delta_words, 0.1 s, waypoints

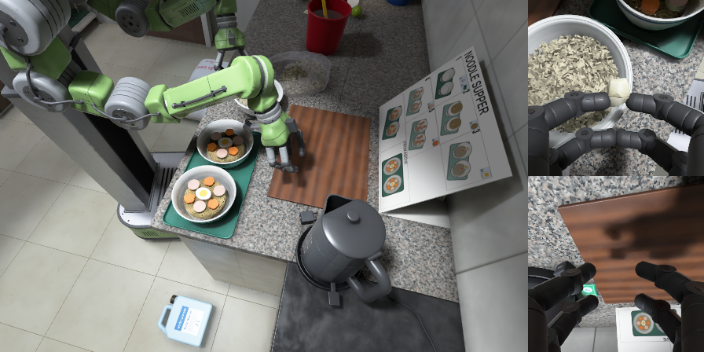R 81 583 401, 41 89 -20, 37 4 93, 37, tips 18 -26 146, 18 27 146, -18 27 146, -18 -27 146. L -86 586 724, 12 88 -46, -98 3 -20, 12, tips 19 15 131, 18 -12 131, -18 -6 129, -18 6 129. Base. Camera 1488, 1 86 52, 100 -1 0

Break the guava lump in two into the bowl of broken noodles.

R left 5 up 3 away 72 tipaway 3 cw 2 tipright 11t500500500i500500500m500500500r500500500 L right 21 up 4 near 5 tipnear 4 cw 12 tipright 5 close 12t500497499i500506497m500500501r500500501 B500500500
